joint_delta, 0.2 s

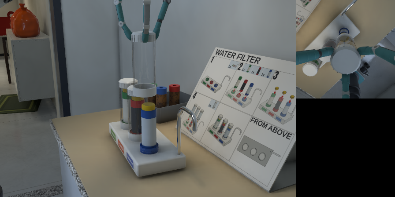R joints 147 62 -104 105 122 -114 -150, 482 -366 335, -1 0 -100, -96 -29 0, 49, tips 0 -31 199, 26 16 199, -27 16 199. Torso joints 263. Base. Camera 236 -1075 409, 32 90 -29, 94 -34 -1

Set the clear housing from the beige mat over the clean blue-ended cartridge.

R469521499534472529444485t500519495i474484491m526485491 B500500500
